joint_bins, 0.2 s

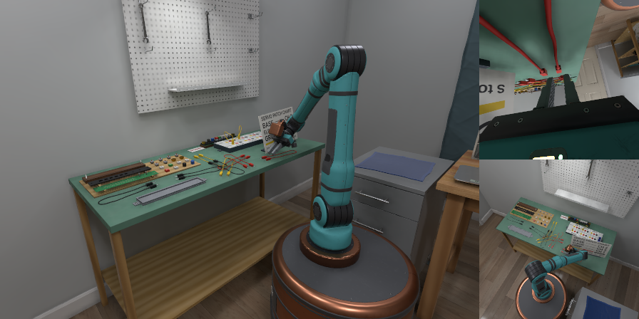R joints 34 -2 132 46 86 -138, 467 -81 788, 7 82 -57, -100 9 0, 19. Base. Camera -418 1000 1252, 68 -65 -34, -70 -72 -2

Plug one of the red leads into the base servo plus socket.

127 126 136 136 117 130 43 128 128 128
